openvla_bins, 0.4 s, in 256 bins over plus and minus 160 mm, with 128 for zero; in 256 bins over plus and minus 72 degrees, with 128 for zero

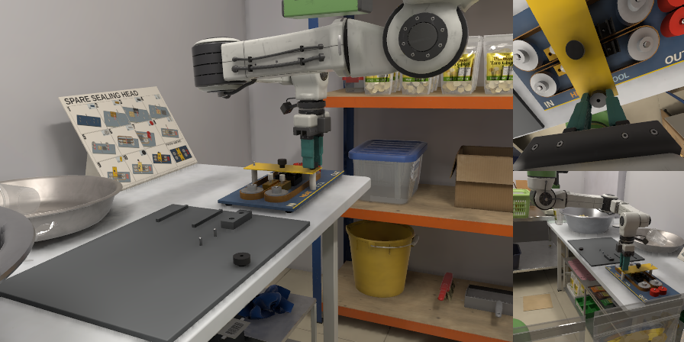R 141 -23 1217, 4 97 23, 62 -20 76, 29. Base. Camera 348, -4 -97 -23

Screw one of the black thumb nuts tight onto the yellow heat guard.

128 128 129 131 216 149 119 128 128 128
